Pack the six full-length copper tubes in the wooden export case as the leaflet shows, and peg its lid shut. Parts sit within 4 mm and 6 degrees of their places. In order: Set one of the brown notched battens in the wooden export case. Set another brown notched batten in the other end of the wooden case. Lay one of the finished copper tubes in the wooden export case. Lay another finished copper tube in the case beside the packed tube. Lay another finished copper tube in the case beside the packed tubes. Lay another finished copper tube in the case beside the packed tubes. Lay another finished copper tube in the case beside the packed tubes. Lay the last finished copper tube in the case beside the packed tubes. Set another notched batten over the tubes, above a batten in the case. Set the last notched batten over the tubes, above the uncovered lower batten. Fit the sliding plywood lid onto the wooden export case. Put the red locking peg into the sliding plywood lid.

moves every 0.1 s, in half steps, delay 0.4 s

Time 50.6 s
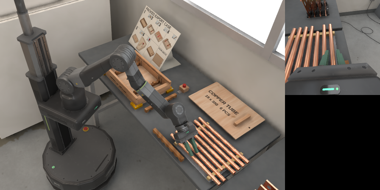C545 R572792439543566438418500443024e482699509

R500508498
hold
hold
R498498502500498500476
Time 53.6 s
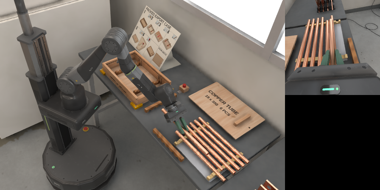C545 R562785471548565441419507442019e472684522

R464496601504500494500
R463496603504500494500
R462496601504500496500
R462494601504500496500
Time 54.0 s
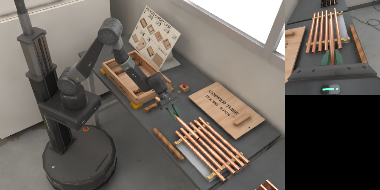C545 R554784494550565443419512442019e466678532

R462496601504500494500
R462496601504500494500
R462494599504500496500
R464494599504500496500
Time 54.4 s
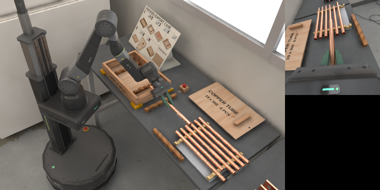C545 R546784516553565445420516443019e461674543

R464494601504500494500
R462496601504500494500
R462496599502500494500
R464496599502500494500
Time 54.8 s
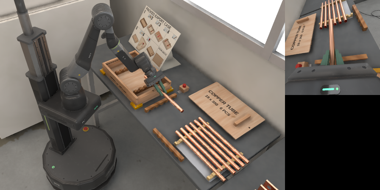C545 R538783538555564447420521443019e456671555

R464496599504500496500
R464494599504500496500
R462494599504500494500
R464494599504500494500
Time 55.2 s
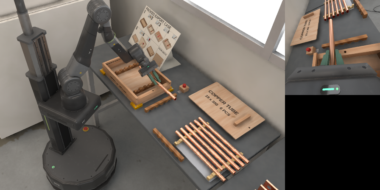C545 R530782560558563448422526444019e450671566

R466494594504500496500
R469496584504500496500
R477498560
R485498537
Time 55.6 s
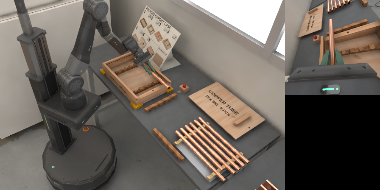C545 R522781582560562450422531445019e444672578

R495498516500500498500
R498498504
hold
hold
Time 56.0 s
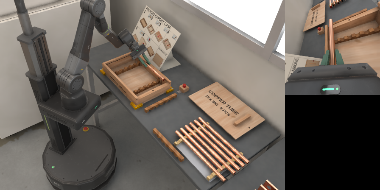C545 R516781599561562451423534446019e439674588

hold
hold
R500500494
hold
R500498496
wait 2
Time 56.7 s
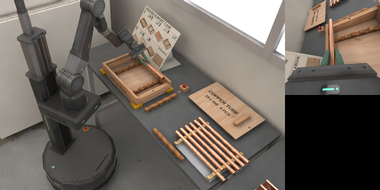C545 R516781600562562451423534445019e439674588

R500514500
R500530500502498500500
R500538502
R496538504
R496544502
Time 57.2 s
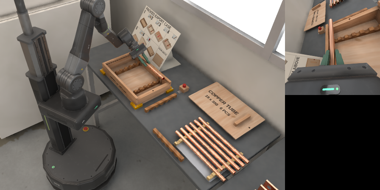C545 R516781599562562451423534446019e439674588

R500546500
R500540496
R500528496500500500510
R498514498500500500507
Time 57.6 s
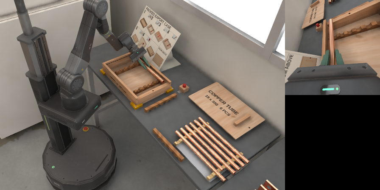C545 R516788600562562452424534445019e443677592

hold
hold
hold
R500498498
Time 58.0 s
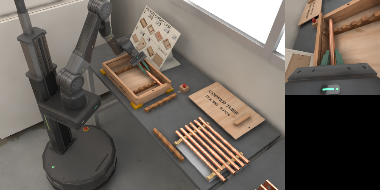C545 R516797600562562452424534445019e447682596

hold
hold
hold
R494484496
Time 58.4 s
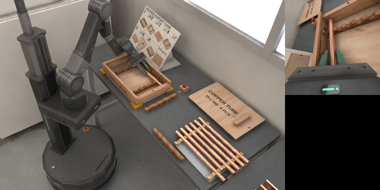C545 R516798600562562452424534445026e447683597

R493466491
R498446480
R509436467498500502500
R523444440496500504500
R533462416496500504500
R538480405496500504500
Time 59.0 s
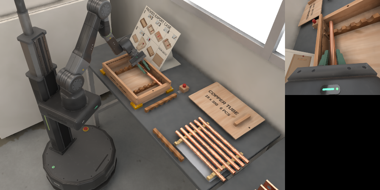C545 R515794599562562452424534445026e445680595

R538492401496502504500
R540500401494502503500
R540502401494500503500
R538504401494500503500
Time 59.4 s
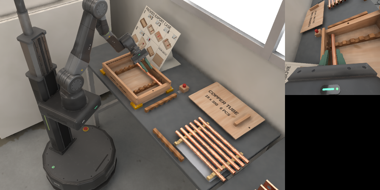C545 R521783585561562451423531444026e444672579

R538502401496500502500
R538504403496500504500
R538504403494500503500
R538504403494500503500
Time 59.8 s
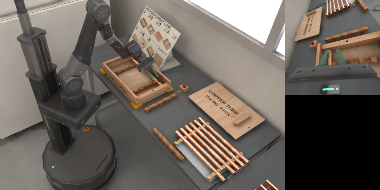C545 R529783566559562448422527444026e449672572

R538502401496500504500
R538500401496500502500
R538502401494500501500
R538504403494500503500
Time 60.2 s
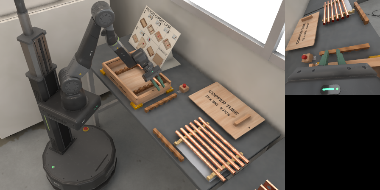C545 R538784545557562446421522443026e456672561

R538502403494502503500
R538502403494502503500
R538502403496500504500
R536502403496500504500
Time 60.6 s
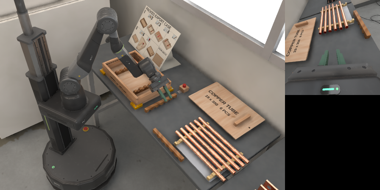C545 R546785523555561443421518442026e462675549

R536502403494500501500
R538502403494500503500
R538500403494500503500
R538500405496500504500
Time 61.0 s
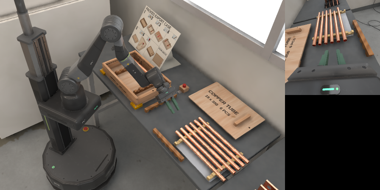C545 R555786502552561440420512442026e468679538

R538502403496500504500
R538502403494500501500
R538502405494500501500
R535502411494500503500
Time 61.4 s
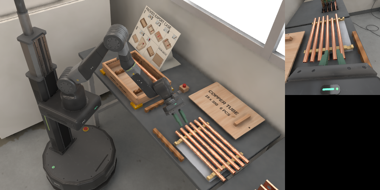C545 R564787480551560438419508442026e474685527

R533500420
R523500442496500502500
R515498465
R505498486
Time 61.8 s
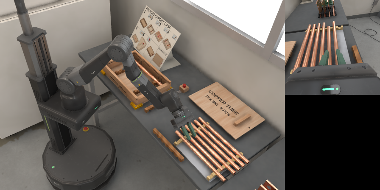C545 R573788459549559436419503442026e479693517

R500498498
hold
hold
hold
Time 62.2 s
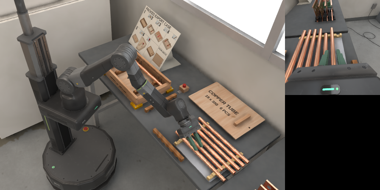C545 R578788445548558434419500441026e483699511

hold
R498498504
hold
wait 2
R500508498
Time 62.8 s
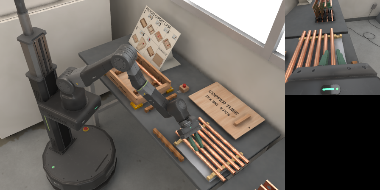C545 R578788445548558434419500441026e483699511

R502518494
R503526490
R503526490
R505528492
R505526492
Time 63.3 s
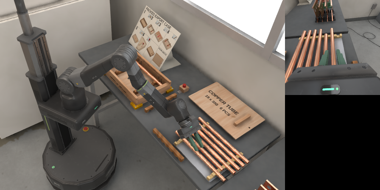C545 R578789445548558434419500441026e484700511

R502522494
R500518496
R500508498
hold
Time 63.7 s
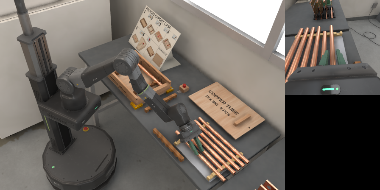C545 R580796443548558434419500441026e487705508

hold
R498498500500500500475
hold
hold
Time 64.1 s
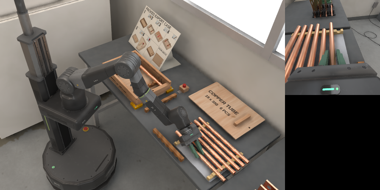C545 R581799442548558434419500441025e488707507

hold
hold
hold
hold
hold
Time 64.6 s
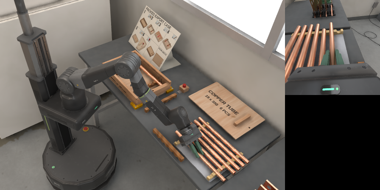C545 R581799442548558434419500441019e488707507

R498484500
R496466504
R488448523
R476440546500500498500
R466450571502500496500
R459468587504502494500
R454484593
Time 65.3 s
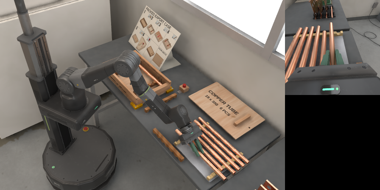C545 R580795442548558434419500441019e487705508

R452492594502500496500
R454496597504500494500
R454496597504500494500
R454496597504500494500
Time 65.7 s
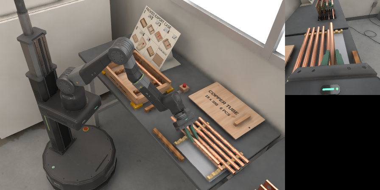C545 R573786458549558435419504442019e480693516

R452496594504500494500
R452496594504500496500
R454496597504500496500
R454494597504500494500
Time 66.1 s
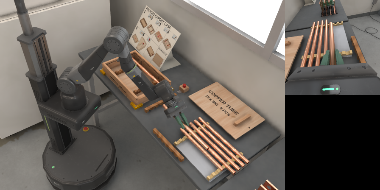C545 R563785479551557436419508442019e474685526

R452496594504500494500
R452496594504500496500
R454496597504500496500
R454496597502500494500
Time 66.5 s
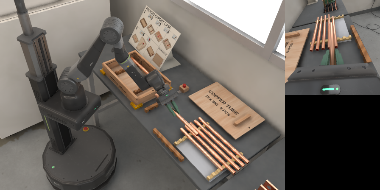C545 R552784503554557438419514442019e466677539

R454494595502500494500
R454496595504500494500
R452496594504500494500
R452494594504500496500
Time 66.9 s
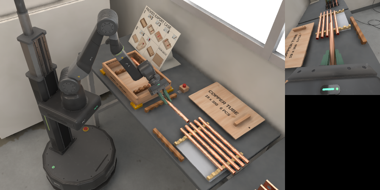C545 R543783521556557440420518443019e462675547

R454496595504500496500
R454496595504500494500
R454496595504500494500
R454494595504500496500
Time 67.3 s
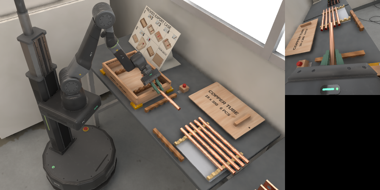C545 R533782542558556441421523443019e456672559

R454494595502500496500
R454494595502500494500
R456496593504500494500
R459496587504500496500
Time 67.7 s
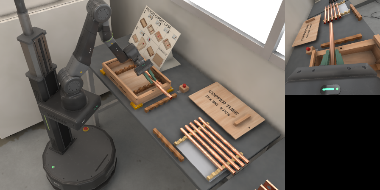C545 R524782563560556443422527444019e449671571

R461496579504502496500
R471498558
R483498535502500498500
R493498515
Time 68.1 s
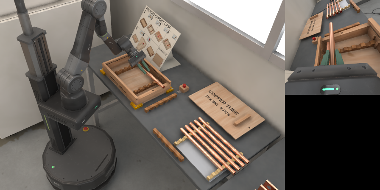C545 R514781583562555444423531445019e442672582

hold
hold
hold
hold
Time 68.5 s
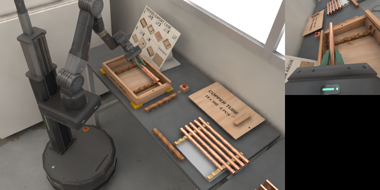C545 R509780594563554445423534446019e437674589

hold
R500500496
R500500494
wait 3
R500512500500498498500
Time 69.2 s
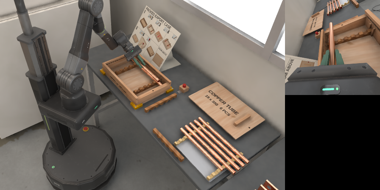C545 R509781594563555445423534446019e437674589

R500528502
R498536504
R498538504
R498544500
R498548498
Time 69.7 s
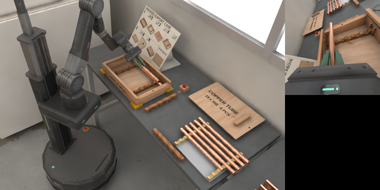C545 R509783594564554445424534445019e437674590

R498540496500500500500
R500528496500500500510
R500514498500500500507
hold
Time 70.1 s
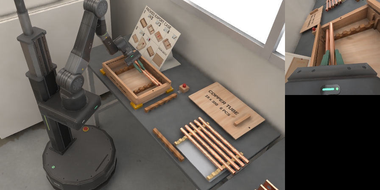C545 R509793595564554445424534445019e443681597

hold
hold
hold
hold
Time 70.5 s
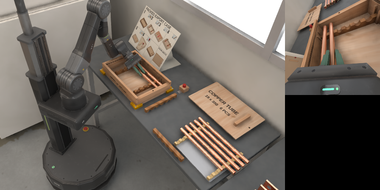C545 R509797595564554445424534445026e445683600

hold
R494484496
R493464489
R502442478
R517432463498500502500
R535444439498500504500
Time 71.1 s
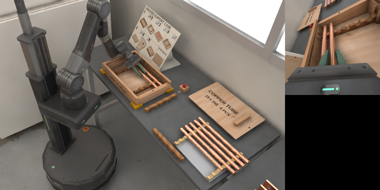C545 R508796595564554445424534445026e444682599

R549464418496500506500
R556484406496500506500
R558496406496500504500
R556502406496500504500
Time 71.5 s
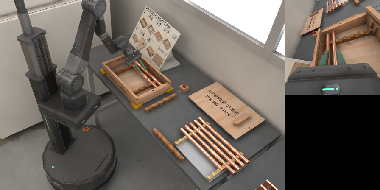C545 R510785589563554445424533445026e441676591

R556504404496500506500
R556504404496500506500
R556504404498500504500
R556504406498500504500
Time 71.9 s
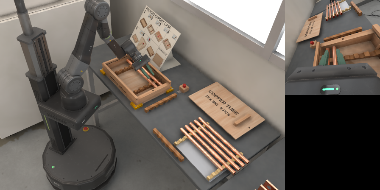C545 R523782569561555443422528444026e446672578

R556504406496498506500
R556506406496498506500
R556506406496500504500
R556504406496500504500
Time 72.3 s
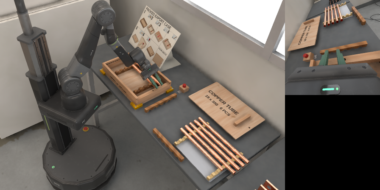C545 R535783548558556441421523444026e455673566

R556504406496500504500
R556504406498500504500
R556504406498500506500
R556502406496500506500
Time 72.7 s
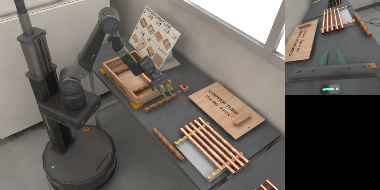C545 R549784525556557439420517442026e465677552

R556502406496500504500
R556504406496500504500
R556502408496500506500
R556502408496500506500
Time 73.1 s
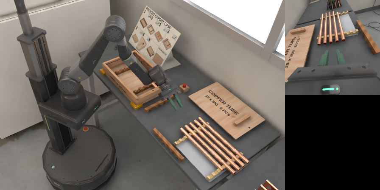C545 R560785507553557438419513442026e471681543

R556502408496498504500
R556504406496498504500
R556504408496500504500
R553504414496500504500
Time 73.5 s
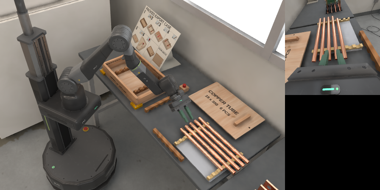C545 R573786487551558436419507442026e478688533

R549502422498500504500
R537500443498500504500
R523500466
R509500487
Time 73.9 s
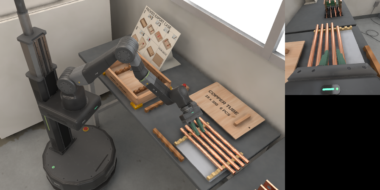C545 R585788466549558434419503442026e486697524

hold
hold
hold
hold
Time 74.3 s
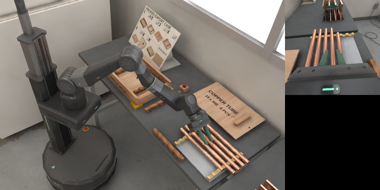C545 R592788455547558434419500442026e491706519

hold
R498496502
R498496504
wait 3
R500508496
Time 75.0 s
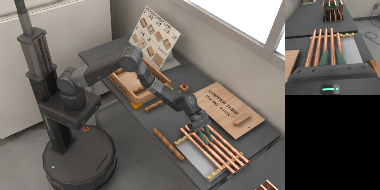C545 R592788455548558434419500442026e491706518

R503518492
R503526490
R503528492
R505528492
R505528492
